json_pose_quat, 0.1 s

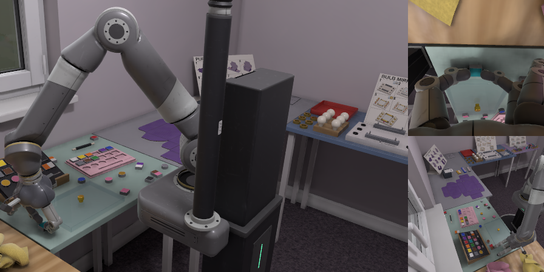R 417 278 14, 6 -18 -98, 100 -1 6, 19, tips 0 -23 158, 30 119 162, 0 19 160, -30 119 162. Base. Camera -504 877 756, 50 -78 -39, -83 -56 7
{"arm": {"position": [0.417, 0.278, 0.014], "rotation": [0.084, 0.708, 0.700, -0.041], "gripper": 0.019, "thumb": [0.000, -0.023, 0.158], "index": [0.030, 0.119, 0.162], "middle": [0.000, 0.019, 0.160], "ring": [-0.030, 0.119, 0.162]}, "base": [0.000, 0.000, 0.000]}

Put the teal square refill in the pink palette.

{"arm": {"position": [0.417, 0.278, 0.017], "gripper": 0.016, "thumb": [0.000, -0.022, 0.157], "index": [0.030, 0.121, 0.160], "middle": [0.000, 0.018, 0.160], "ring": [-0.030, 0.118, 0.163]}}
